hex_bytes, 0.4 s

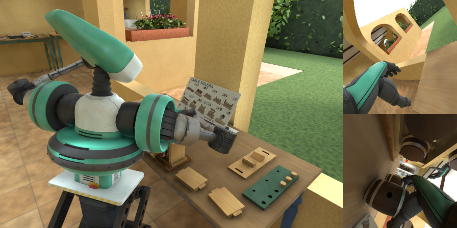R 2 618 1235, -10 34 93, -99 -1 -11, 96, tips 15 -18 120, 21 112 121, 4 112 122, -13 113 119, -28 108 100. L -388 397 1318, -1 90 44, -21 42 -88, 81, tips 15 1 125, 21 -95 126, 4 -95 126, -13 -95 122, -27 -95 107. Base. Camera 712, 1 44 90, 100 -2 0

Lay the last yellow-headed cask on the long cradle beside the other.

9058028CE7E58167E400D800800800800800800800800800800800800800800800800800800800800800284800800800800800800800800800800800800800800800800800800
